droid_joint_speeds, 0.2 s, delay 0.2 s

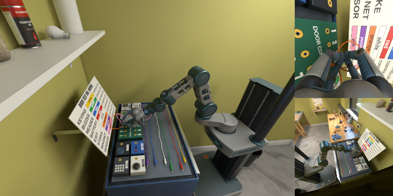R joints 25 -25 16 117 9 -14 51, 776 -113 1049, 86 -14 -49, 23 -75 62, 0, tips 0 -6 155, 12 0 156, 0 12 158, -10 0 155. Torso joints 595. Base. Camera 771 561 1676, -19 -81 -55, -97 23 -1

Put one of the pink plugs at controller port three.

[-0.16, 0.02, -0.66, -0.08, 0.02, 1.38, 0.29, 1.00, 0.000, 0.000, 0.000, 0.000, 0.000, 0.000, 0.000, 0.000, 0.000, 0.000, 0.000, 0.000, 0.000, 0.000, 0.000, 0.00]
